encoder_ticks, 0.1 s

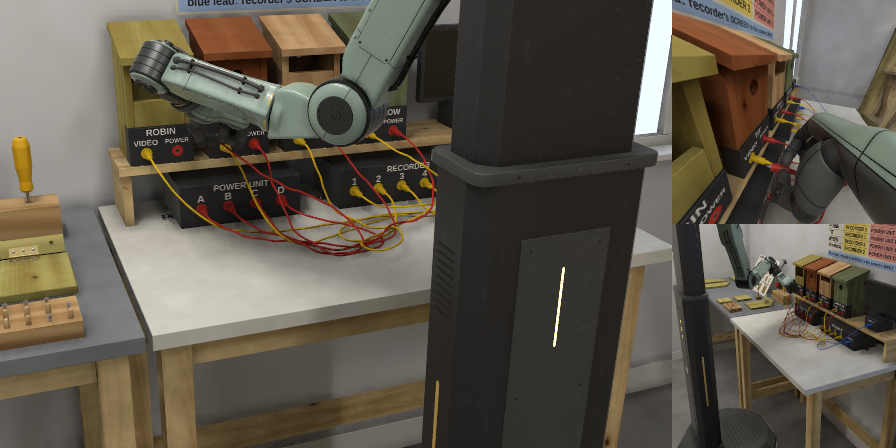R joints -44 20 81 -51 -108 132, 580 224 175, 51 -7 -86, -3 -100 7, 0, tips 22 41 129, 25 65 131, 8 54 76, -13 51 67. Torso joints 774. Base. Camera -967 624 630, 86 -35 -36, -38 -93 1
1542,2280,2974,1463,818,3545,0,22,41,129,25,65,131,8,54,76,-13,51,67,774,0,0,2048

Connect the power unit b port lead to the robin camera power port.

1515,2344,2851,1477,806,3616,0,23,51,123,27,56,125,8,54,76,-13,52,67,774,0,0,2048
